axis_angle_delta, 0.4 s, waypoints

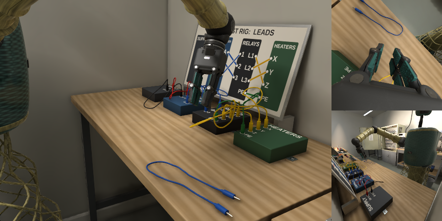R 638 -459 1011, -40 -23 -89, -51 86 1, 28. Base. Camera 194 -1133 1230, 42 86 -30, 90 -44 0

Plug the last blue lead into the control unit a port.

position: -2.7 -7.6 -1.3; rotation: -0.22 0.21 0.95 26.2
base: 0.0 0.0 0.0
